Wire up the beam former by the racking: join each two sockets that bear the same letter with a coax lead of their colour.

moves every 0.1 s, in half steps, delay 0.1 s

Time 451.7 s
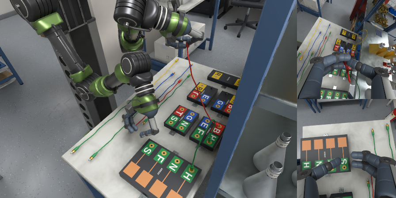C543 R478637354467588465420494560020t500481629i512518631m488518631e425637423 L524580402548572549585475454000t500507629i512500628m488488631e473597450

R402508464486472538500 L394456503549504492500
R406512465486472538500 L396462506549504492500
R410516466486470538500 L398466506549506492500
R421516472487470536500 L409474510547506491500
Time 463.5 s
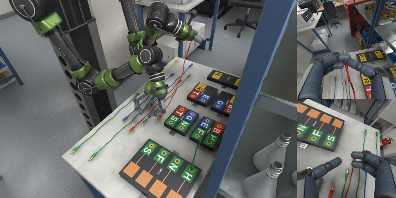C543 R487647387456573447410468531020t500481629i512518631m488518631e420641437 L545606464553553566564526428000t500507629i512500628m488488631e478635493

R578522599514504490500 L569578595497508518500
R575526596514506488500 L565574587497508518500
R568528586514506488500 L556568576497508518500t500493497i500504497m500516488
R557528574514504488500 L545560564497506516500m500515488
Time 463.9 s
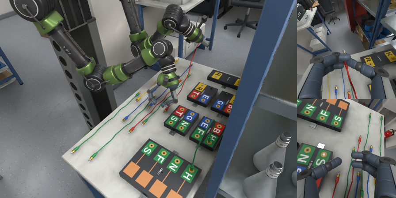C543 R500651403459579454409472531020t500481629i512518631m488518631e429638441 L557619479550559563558531425000t500507629i512500628m488488631e479639506

R543526557512504489500 L533548550498506514500t500495498i500503498m500514489
R529524542509502492500 L524534537498504512500
R515514526506502495500 L513520521
L505508510499502504500
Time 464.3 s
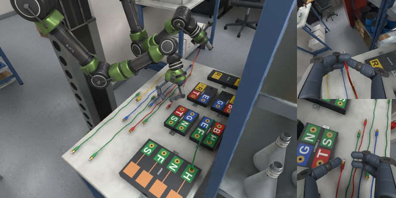C543 R509655414463584460409475532020t500481629i512518631m488518631e433636443 L564628489546565561553535423000t500507629i512500628m488488631e479641513

L499502502
R498500499
hold
hold
R502530507492490506500t500501500i500499500m500499500
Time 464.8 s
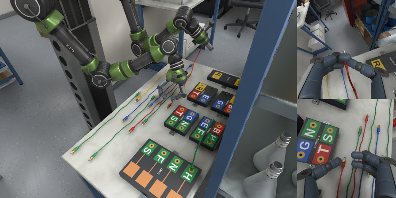C543 R510656416464585461408475532020t500481629i512518631m488518631e433636443 L565630490546566560552535422000t500507629i512500628m488488631e480641514

R505556516481480513500t500505497i500496498m500496498
R509562524473472521500t500502499i500498499m500498499
R509544524471470520500t500505497i500495498m500496498
R508532521476474518500t500499501i500500501m500500501
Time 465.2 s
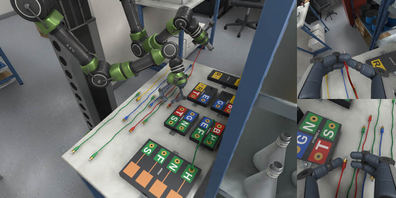C543 R511663417462579452408472526015t500484627i512516630m488515629e432636445 L565630490546566560552535422000t500507629i512500628m488488631e480641514

R505530516481480513500t500503499i500497499m500497499
R501532509t500498502i500502501m500502501
R499528504t500498502
R498522499t500498502i500502501
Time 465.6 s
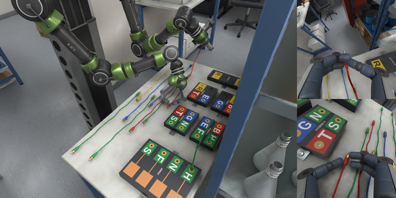C543 R513668420463569438408466518012t500485627i512514629m488514629e432636448 L565630490546566560552535422000t500507629i512500628m488488631e480641514

R498516499m500501501
hold
hold
Rt500497502
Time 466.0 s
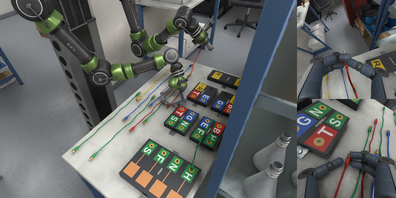C543 R513671420463568437407467518014t500485628i512516630m488516630e432636448 L565630490546566560552535422000t500507629i512500628m488488631e480641514

hold
Rt500496503
Rt500495503
hold
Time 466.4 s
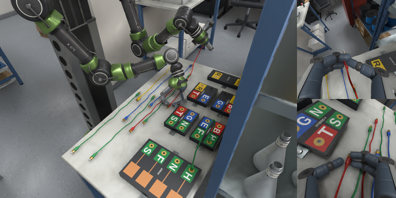C543 R513671420463569437407467518014t500485628i512516630m488516631e432636448 L565630490546566560552535422000t500507629i512500628m488488631e480641514

Rt500494504
Rt500502502i500495500m500495500
Rt500503502
Rt500503501m500495500
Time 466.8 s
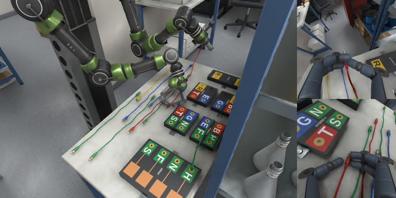C543 R513671420463569437407467518011t500486628i512514630m488514631e432636448 L565630490546566560552535422000t500507629i512500628m488488631e480641514

Rt500504501i500495500m500495500
Rt500504500i500495500
Rt500502500i500495500m500499500
Rt500499500i500495500
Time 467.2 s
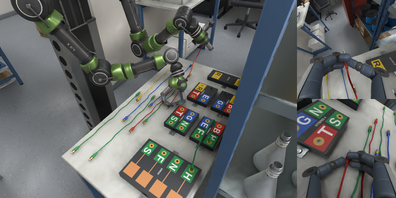C543 R513671420463569437408466518003t500490630i512508630m488513631e432636448 L565630490546566560552535422000t500507629i512500628m488488631e480641514

Rt500507495i500496497m500494497
Rt500514490i500491494m500488494
Rt500520484i500487490m500482490
R496500501t500516488 L498494499
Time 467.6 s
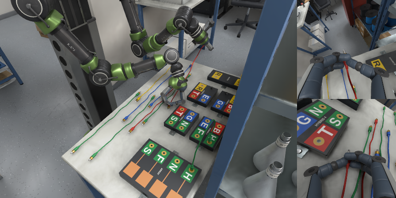C543 R513671420463569437408466518000t500494626i512502627m488514630e432636448 L565630490546566560552535422000t500507629i512500628m488488631e480641514

R496492501i500491494m500480489 L498484499
R496476501501502496500 L499468496498496501500
R497456497505506489500t500514490i500493496 L499454491489490501500
R499436496510512480500t500511494i500496498m500483491 L500440479480482502500
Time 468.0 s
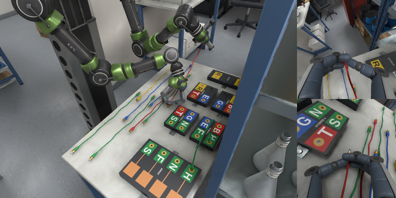C543 R513669420463569438407467518000t500495626i512500626m488514631e432636448 L565627490545566560552535422000t500507629i512500628m488488631e481641513

R502422492515518473500t500507497i500498499m500486493 L503432463472476502500
R505410489519522466500t500504499i500501500m500488494 L509428444466470502500
R511402485519524464500t500505498i500500499 L510432428463468503500
R517398480520524462500i500499499m500488493 L511442416461466503500
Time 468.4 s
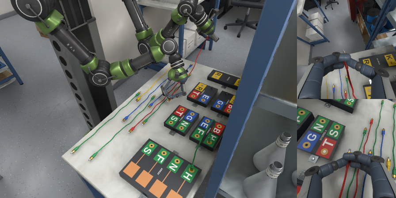C543 R514657419469579448405480525000t500495627i512502628m488513631e432636447 L566617483536576554562524426000t500507629i512500628m488488631e490636505

R522398477520524462500 L512454405462466501500
R527400473520524462500 L513466402460468500500
R533404468522524463500 L515474398460468500500t500494497i500503497m500515488
R538408464522526463500 L513484397458470500500t500492496i500505496m500516487
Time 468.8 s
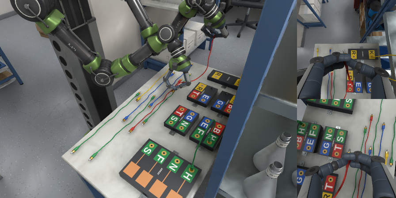C543 R518641416481590461407496536000t500494628i512502628m488513631e437634444 L569610467526587542576509435000t500507629i512500628m488488631e500627494

R544414459520524462500 L513494397459470498500t500490494i500506495m500518485
R550422455520524462500i500497499m500487492 L513502397459470498500t500488493i500508494m500519484
R556430448520524462500 L512510399457470497500t500487492i500509494m500521483
R563442446520524462500 L512516399457472497500t500485490i500510492m500522481
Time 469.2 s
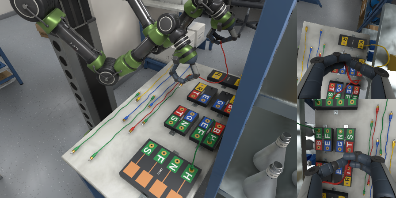C543 R526627409497597474414510550000t500494628i512502628m488513631e444629439 L571609450520595525586495449000t500507628i512501627m488488631e503621487

R568454441520524462500 L512526401457474497500i500509493
R571468438520524462500t500508496i500496497m500485490 L513532404456474495500t500484490i500510493m500523481
R574484437521524460500 L512540407456476495500
R574504437521524460500 L511548411453476496500
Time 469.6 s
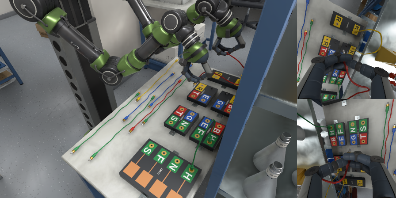C543 R539620400515598485425521563000t500495628i512501628m488513631e451624433 L574614433520598505593483466000t500507628i512503627m488488631e503619484

R571522440521524460500t500509495i500495497m500483489 L509556417453478496500
R566542443520524462500t500511493i500494495m500482487 L509564423453480496500
R560558449521524460500t500513492i500492495m500480486 L507574429451482495500
R551574457521524460500t500515490i500491494m500479485 L507580435451484497500
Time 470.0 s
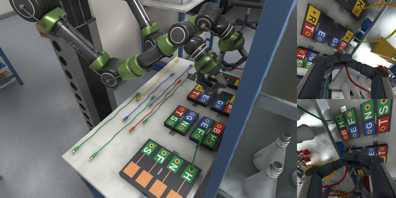C543 R551624390534594494440527575000t500495628i512500627m488513631e452623427 L576623418522596482595475484000t500507628i512503627m488488631e500622485

R540586464521524460500t500515489i500491493m500478483 L505588443450484499500
R530594471520524462500t500515489i500491493m500477483 L504592453450486499500
R521600479520524462500 L503598463450486499500
R515598486520524462500 L502598473449488501500
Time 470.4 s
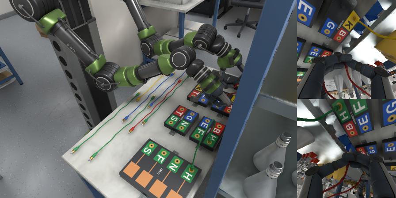C543 R559638384553585498457528586000t500495627i512499627m488513631e446626426 L578638408526587458596472500000t500507628i512503627m488488631e495628490

R509592492519524460500 L501592484449488501500
R503578497518522462500t500512493i500493496m500479485 L498578493451490502500t500485491i500508493
R498564499516520467500t500509496i500496497m500481487 L498564499458492502500t500487493i500507494m500522482
R498544501514514475500t500505499i500499499m500484489 L498544501468494503500t500490496i500505496m500520484
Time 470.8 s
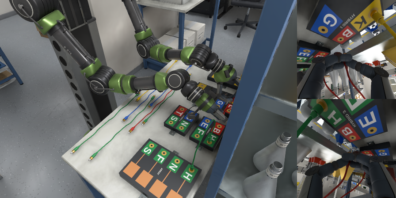C543 R561652382570572499475526593000t500495628i512499627m488513631e438632427 L578652405528573438596474514000t500507628i512503627m488488631e489634499

R498524501t500504499i500499499 L498526501480496502500t500493498i500503498m500518486
Lt500495499i500501499m500516488
R498500499501502498500
hold
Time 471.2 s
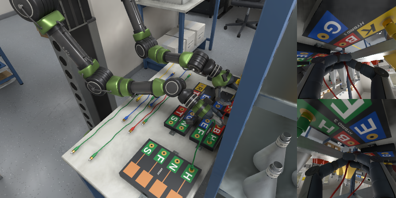C543 R561657382576565499482523596000t500494629i512501628m488513631e435634428 L578657405529566430596478519000t500507629i512502628m488488631e486637503

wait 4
R499498502
L499496502
hold
R499496502
hold
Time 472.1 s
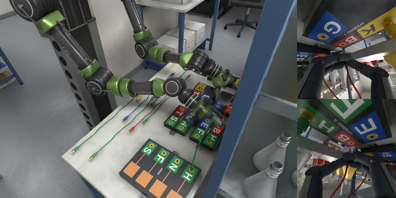C543 R561657382576565499482523596000t500494629i512501628m488513631e435634429 L578657405529566430596478519000t500507629i512502628m488488631e486637503

hold
R498498501
hold
L498504501493500496500
R498500501501500498500 L498508501486500491500
R496508501498500485500 L496514501481502488500
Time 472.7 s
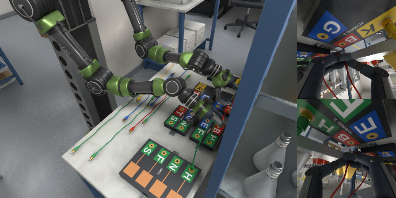C543 R561656382576565499482523596000t500494629i512501628m488513631e435634429 L578657405529565430596477519000t500507629i512502628m488488631e486637503

R492516500496500472500 L495514503479502487500
R491522501496498474500 L496514501482502490500
R493520502 L495514503
R497518503500498494500 L498512499
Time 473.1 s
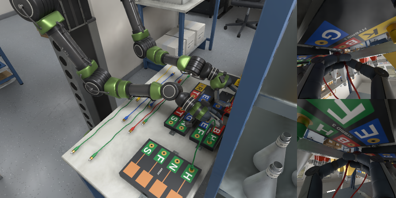C543 R561658382582557498485526595000t500494629i512501628m488513631e431636430 L578659405533555423594473521000t500507629i512502628m488488631e483639506

R498516501 L499514502
L499512502
hold
Rt500507498i500496497m500483487 L498504501t500492496i500504496m500517486
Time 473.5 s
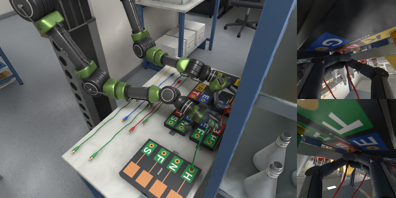C543 R561661382584554498485526595000t500494629i512501628m488513631e430636430 L578661405533553422594473521000t500507629i512502628m488488631e483639507

Rt500509496i500495496m500481485 Lt500490494i500506495m500519485
Rt500511494i500493495m500480484 Lt500488493i500507494m500520484
Rt500513493i500492494m500478483 Lt500486492i500509494m500521483
Rt500514491i500491493m500477481 Lt500485490i500510492m500523481
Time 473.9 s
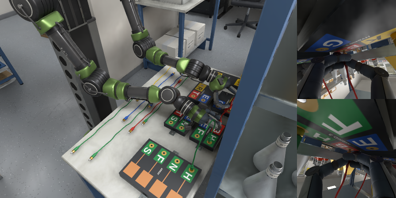C543 R561661382584554498485526595000t500495629i512500628m488513631e430636430 L578661405533553422594473521000t500507629i512502628m488488631e483639507

Rt500515491i500491493 Lt500484489
R498506499i500490493m500476480 L498504501
R498508499i500491493 L498508501t500484490
R498512499499500502500 L499512502504500501500
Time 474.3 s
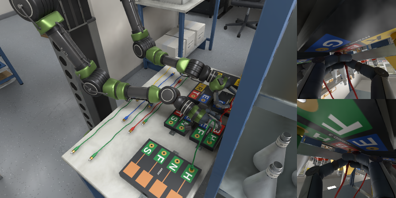C543 R561661382584554498485526595000t500495628i512499627m488513631e430636430 L578661405533553422594473521000t500506628i512503627m488488631e483639507

R500516500500500508500 L499516502511500504500
R500518500500500513500 L499518502517500507500
R500522500501502517500 L500520500520500508500
R500522500 L499520502519500508500
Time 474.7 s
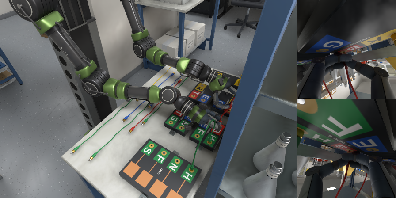C543 R561662382583556498484526595000t500495628i512499627m488513631e431636429 L578662405532556424594473520000t500506628i512503627m488488631e484638506

R498522499501500511500 L499522502
R498526499500500506500 L499524504
R498530499 L499530504
R498536499 L499530502t500485491i500509493m500524480
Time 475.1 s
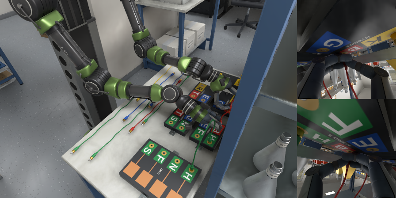C543 R561662382580560498483525595000t500495628i512498627m488513631e433635429 L578663404531562428595475518000t500506628i512503627m488488631e485637504

R498534501t500518484m500479488 L499534504
R498540501 L499540504t500481484m500520488
R498546501 L499546504
R498548501 L499548504
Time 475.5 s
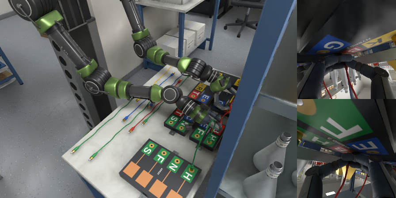C543 R561663382580560498483525595000t500495628i512498626m488513631e433635429 L578663404531561427595474518000t500506628i512504627m488488631e485637504

hold
R496534499 L499536504
R496510499 L499512502
R496500499 L499500502
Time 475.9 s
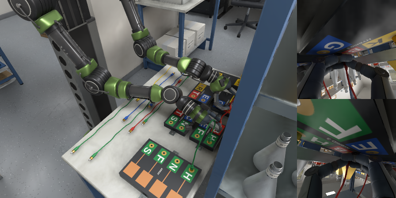C543 R561663382580560499483525595000t500495627i512497626m488513631e433634429 L577663404531561427595475519000t500506627i512504626m488488631e486637504

R496498499 L499498504
hold
hold
R495498503
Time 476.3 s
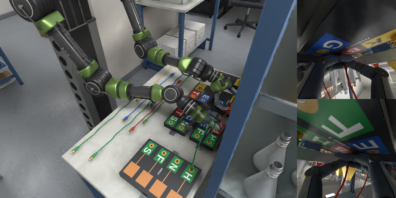C543 R561663382579561499483524595000t500495627i512498626m488513631e433635429 L578663404530563429595475518000t500506627i512504626m488488631e485638504

hold
hold
hold
Rt500514490i500494496m500483491 Lt500486490i500506496m500517491
Rt500505497i500498499m500494498 L497498503t500495497i500502499m500506498
